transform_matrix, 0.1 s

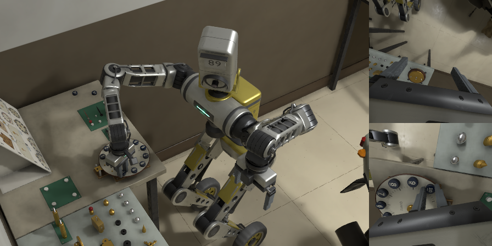R 465 -48 43, 0 0 -100, 96 27 0, 22. L 325 466 334, 0 0 -100, 0 100 0, 110. Base. Camera 1021 1010 1469, -45 -55 -70, -78 62 1
right matrix: -0.275 0.962 0.000 0.465 0.962 0.275 -0.004 -0.048 -0.004 -0.002 -1.000 0.043; gripper: 0.022
left matrix: -1.000 -0.002 0.002 0.325 -0.002 1.000 0.000 0.466 -0.002 0.000 -1.000 0.334; gripper: 0.110
base: 0.000 0.000 0.000

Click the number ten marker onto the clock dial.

right matrix: -0.275 0.961 -0.001 0.466 0.961 0.275 -0.002 -0.047 -0.001 -0.001 -1.000 0.045; gripper: 0.000
